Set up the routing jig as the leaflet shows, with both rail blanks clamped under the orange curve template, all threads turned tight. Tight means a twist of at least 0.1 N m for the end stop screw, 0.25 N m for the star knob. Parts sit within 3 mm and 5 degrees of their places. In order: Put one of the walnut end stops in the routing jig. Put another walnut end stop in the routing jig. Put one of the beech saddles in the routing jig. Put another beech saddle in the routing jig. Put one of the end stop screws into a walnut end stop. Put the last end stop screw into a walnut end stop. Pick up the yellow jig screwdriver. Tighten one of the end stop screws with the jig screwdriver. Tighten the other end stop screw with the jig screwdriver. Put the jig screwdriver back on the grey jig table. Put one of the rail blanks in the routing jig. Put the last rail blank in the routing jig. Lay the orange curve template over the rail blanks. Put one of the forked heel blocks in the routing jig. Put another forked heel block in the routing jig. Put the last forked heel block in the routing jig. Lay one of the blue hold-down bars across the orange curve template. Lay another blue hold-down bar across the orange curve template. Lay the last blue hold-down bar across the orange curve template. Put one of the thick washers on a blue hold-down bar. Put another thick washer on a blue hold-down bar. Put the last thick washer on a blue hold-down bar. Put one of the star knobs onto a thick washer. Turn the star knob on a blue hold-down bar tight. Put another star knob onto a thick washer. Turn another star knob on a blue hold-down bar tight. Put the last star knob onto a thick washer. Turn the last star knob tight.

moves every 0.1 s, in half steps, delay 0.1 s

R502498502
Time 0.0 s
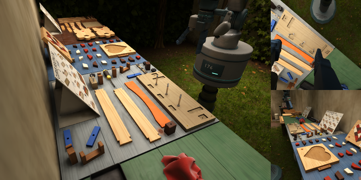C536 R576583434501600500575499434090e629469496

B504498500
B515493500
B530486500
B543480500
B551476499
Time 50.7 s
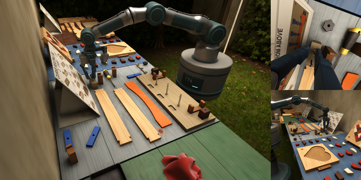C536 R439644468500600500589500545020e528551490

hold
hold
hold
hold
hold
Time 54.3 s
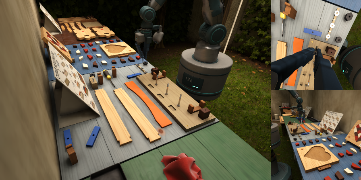C536 R517617489499600499589501545006e585486505

R607526528
R570534519
R537534511
R513522505
hold
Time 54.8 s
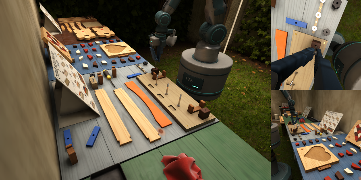C536 R540625495499600499589501545006e595483508

R504498501
hold
hold
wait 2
R500498500
hold
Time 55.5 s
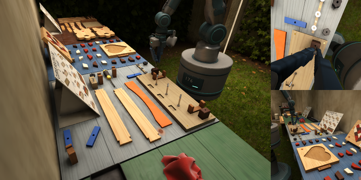C536 R540625495499600499589501546006e594483507

hold
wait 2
R504502499
R504508499500502500500
R505510497
R505510497
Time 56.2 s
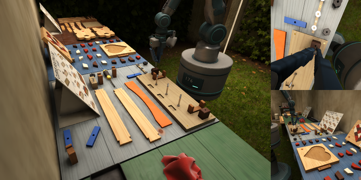C536 R540626495499600499589501545006e593483507

R505510497500500500500
R504510499
R502510498
R502510500
R504498501
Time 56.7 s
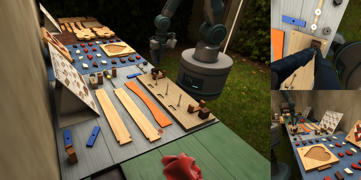C536 R540629495499600499589501545006e590484506

R504496501
hold
hold
hold
hold
R502482500
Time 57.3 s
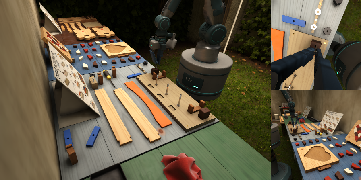C536 R540629495499600499589501545005e590484506

R502472500
R502474500
hold
R502498498500502498500
hold
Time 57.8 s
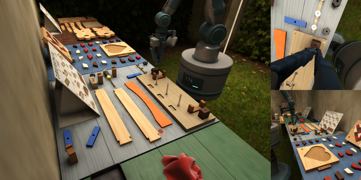C536 R540625495499600499589501545005e594483507

R504498501500500500500
hold
hold
R502502500
R502508500500500502500
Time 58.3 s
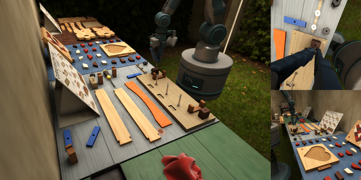C536 R540625495500600499590501544005e593483507

R502510500
R502510500
R502508500500498502500
R502510500499498504500
R504510501
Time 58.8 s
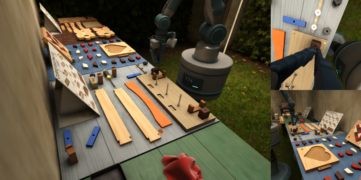C536 R540628495499600499589501545005e591484507

R504510501
R502498500
hold
R502498500
hold
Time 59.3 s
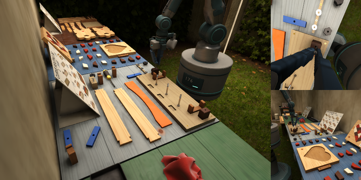C536 R540629495497600499589503545005e590484506

hold
hold
R504484501
R504472501
R504474501
R502488500
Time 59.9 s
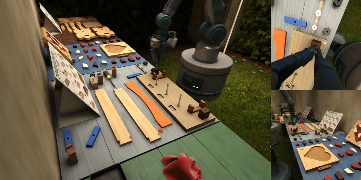C536 R540626495497600499589503545005e593483507

hold
hold
hold
R504500501498500500500
R502504500
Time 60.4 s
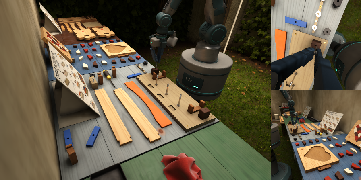C536 R540626495498600499589503545005e594483507

R502508500
R502510500
R502510502
R502510502500502500500
R502510500
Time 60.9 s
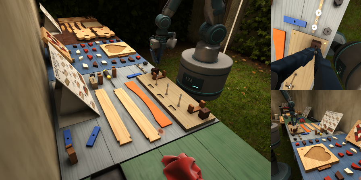C536 R540628495498600498589503545005e592483507

R502510500
R502510500
R502498500
hold
hold
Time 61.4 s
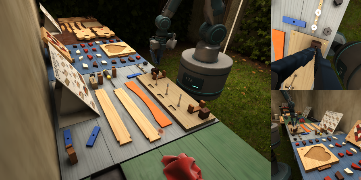C536 R540629495498600498590503544005e590484507

R504498501
hold
hold
R502482500
R502470500
R504472501
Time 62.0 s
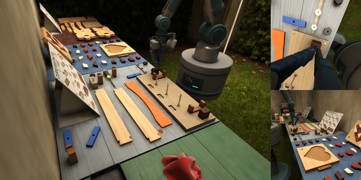C536 R540629495498600498590503544005e591484507

hold
hold
hold
R500500500500500502500
R500504498499500506500
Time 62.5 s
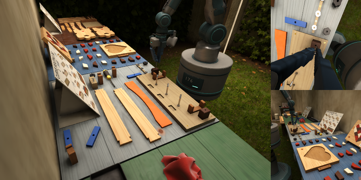C536 R540625495498600498590503544005e594483508

R501508496500500508500
R501510496500500510500
R501510496500500510500
R500510498500500510500
R502510498
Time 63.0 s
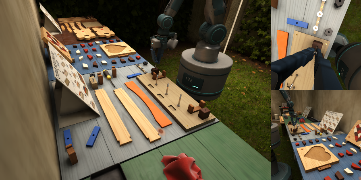C536 R539628494492600498589508544005e594483507

R502510498
R502510500
R502498500
hold
hold
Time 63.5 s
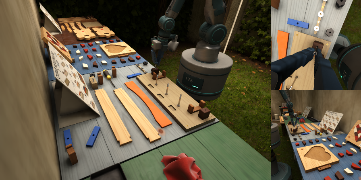C536 R539630494489599498589511544005e593483506

hold
hold
hold
R504484501
R504474501
R504476501
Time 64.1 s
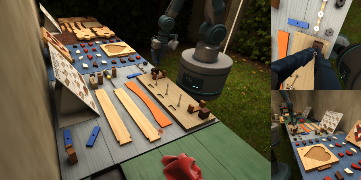C536 R539629494489599498589510544005e594483507

R502490500
hold
hold
hold
R504500503
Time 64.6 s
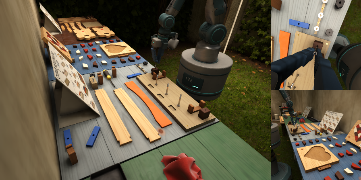C536 R539626494489599498589510544005e596482507

R504504503
R504508503
R504510503
R504510503502498500500
R504510503
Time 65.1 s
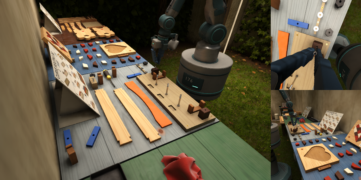C536 R540628495489599498589510544005e595483507

R504510501
R504510501
R504510501
R502510500
R502510500
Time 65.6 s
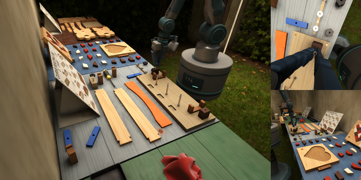C536 R540631495489599499589510545005e591484506

R502510500
R504510501
R504510501
R502510500
R502510500
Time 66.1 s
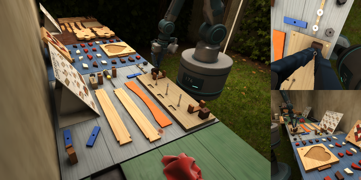C536 R540635495489599499589510545005e588485505

R502510500
R502508500
hold
hold
hold
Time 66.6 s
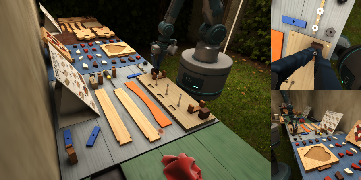C536 R540637495489599499589510545005e585486505

R504498501500500502512
hold
R502498500
hold
hold
R502498500
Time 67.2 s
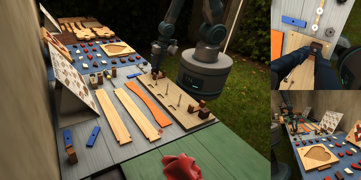C536 R540637495489599499589511545018e585486505

hold
hold
R502496500
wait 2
R504476501
R498456500
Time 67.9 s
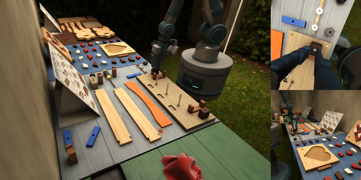C536 R540637495489599499589511545018e585486505

R466452487500496498500
R428466472501492496500
R396482460503488496500
R384490456503486496500
R382496455503486496500
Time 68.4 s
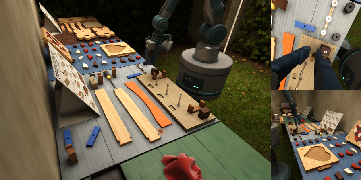C536 R528629490490600499587509549018e586486504

R382498455501486496500
R382500455500486498500
R382502455500486498500
R382502455500486500500
R382502455500486498500
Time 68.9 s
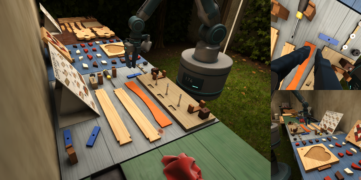C536 R500629480495600500581504559018e566497498

R382502455500486498500
R382504455500486498500
R382504455500486500500
R384504456500486500500
R394506460500488500500
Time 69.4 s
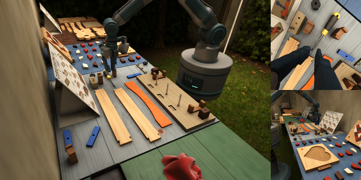C536 R467630468499600500572501569018e546517491

R409508465500490500500
R436510474500492500500
R460510484
R483504493500498502500
R496498499
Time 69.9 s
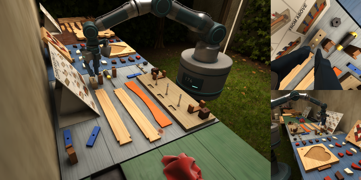C536 R447633460501600501566499575018e533540486

hold
hold
R502498500
R502492500
R502482500
R504478501
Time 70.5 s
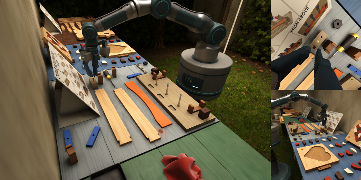C536 R445633460500600500566500575018e533541486

hold
R504500501
R502512500
R504514501
R504508501
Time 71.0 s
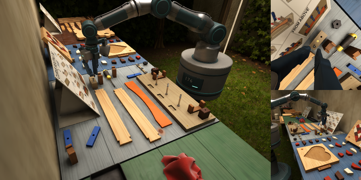C536 R445632460500600500566500575018e533541486

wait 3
R504496501
hold
hold
R504498501
R504504501
R504508501
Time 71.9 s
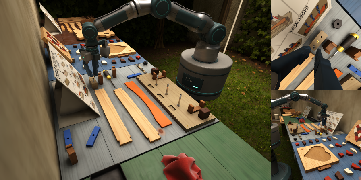C536 R445634460500600500566500575018e533541486

R504510499498498500500
R504508499
R504508501
R504510501
R504510501
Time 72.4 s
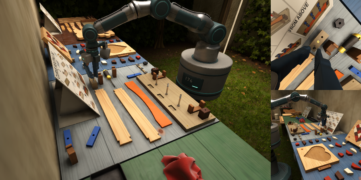C536 R445636460500600500565500576018e532542486

R504508499
R502508498
R502508498
R502510500
R504508501
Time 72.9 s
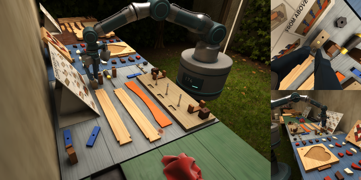C536 R445640460500600500565500576018e532544486

R504510501
R502508500
R500510498
R500506498
hold
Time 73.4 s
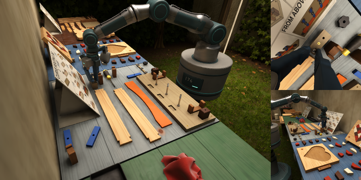C536 R445643460500600500565500576018e531546486

hold
hold
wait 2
R504496501500500502482
hold
hold
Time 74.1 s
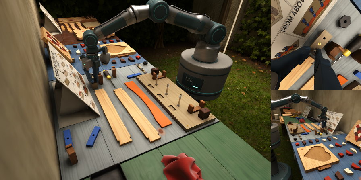C536 R445643459500600500565500576018e531546486

hold
hold
hold
hold
hold
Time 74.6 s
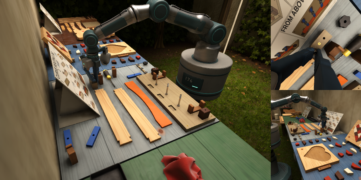C536 R445643460500600500565501576007e531546486

R504482501
R504468501
R504450501
R504448501
R504450501500500498500
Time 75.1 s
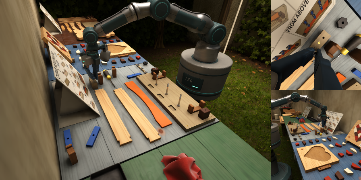C536 R445639459499600499565501576006e532543486

R506462503
R504478501
hold
hold
hold
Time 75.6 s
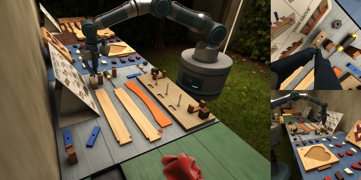C536 R445631459500600499565500576006e533540487

hold
R515488495500496500500
R531480486500494500500
R560474471500486502500
R587476459498480500500
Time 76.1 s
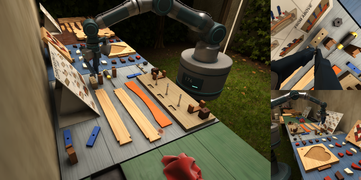C536 R448629457500600499563500578006e535537486

R610478447498474500500
R621482441498474498500
R628486439498472498500
R628488439498470498500
R626490438498470498500
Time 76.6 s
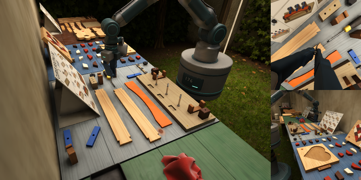C536 R476625444500600498544502590006e550516481

R626490438498470498500
R627490441498470498500
R627490441498470498500
R627490442496470497500
R629488443496468497500
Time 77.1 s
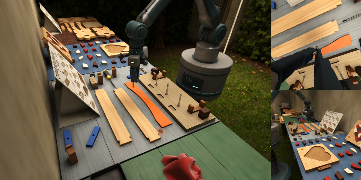C536 R507624428501600497519503598006e568503476

R630488445496468499500
R630488445498466500500
R630490447498466498500
R627490451496466497500
R614490458496468499500
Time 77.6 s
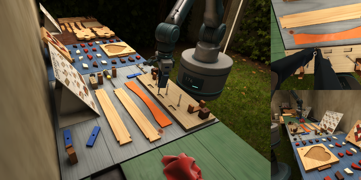C536 R540621414502600496490504599006e585495472

R598490466496472499500
R572492475498480498500
R550494483498486498500
R546494484498486498500
R561494481496482499500
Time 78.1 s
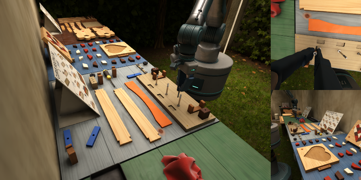C536 R559620407503600494471506596006e595492471

R591496472496474499500
R610500466496468501500
R615510465498466502500
R604520469496470499500
R571528479496480497500
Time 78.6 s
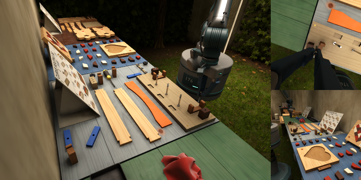C536 R580621400503600493451508587006e605491469

R539530489498490498500
R514520499498496498500
R504508501
hold
hold
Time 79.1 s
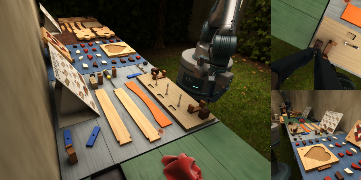C536 R591627397505600492443509581006e607493464

hold
hold
hold
R497496504
hold
R497498504
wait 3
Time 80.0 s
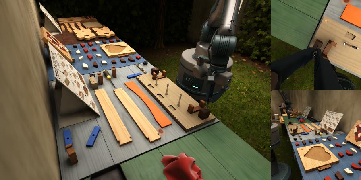C536 R590627397505600492443509581006e607493464

hold
R499504504
R499508504
R499512504
R499510504500498500500
R501510504
R501508504
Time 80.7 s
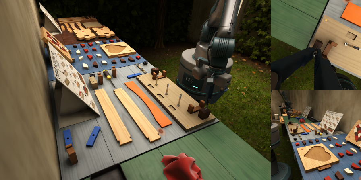C536 R590629397505600492442509581006e606493463

R500510502
R500510502
R500510502
R500508502
R500508502
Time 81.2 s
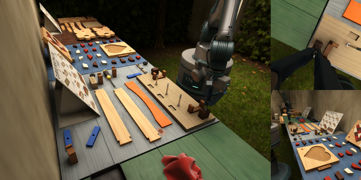C536 R590632397505600492442509581006e606495461

R500510502
R499510504
R499510504
R500508502
R502510502
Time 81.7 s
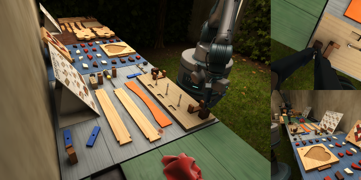C536 R590635397505600492442509581006e605496459

R502508502
R499504504
R499500504
hold
hold
